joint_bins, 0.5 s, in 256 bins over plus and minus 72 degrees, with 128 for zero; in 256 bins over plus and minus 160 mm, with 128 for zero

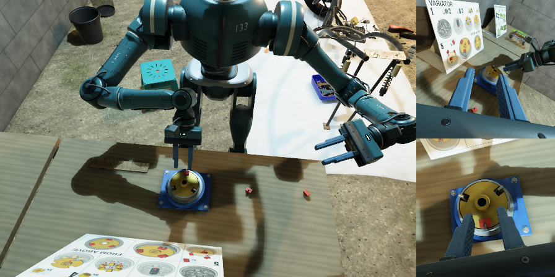R joints 65 33 -75 123 -147 95 78, 472 -85 965, 64 2 -77, 3 -100 -1, 32. L joints 31 53 -1 92 -58 78 -46, 495 290 1133, 33 -92 -20, -92 -36 15, 32. Torso joints 405. Base. Camera 858 13 1703, -55 -3 -83, -9 100 2

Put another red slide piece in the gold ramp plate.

127 174 142 151 147 101 104 75 108 137 121 134 101 115 121 74 128 128 128 128
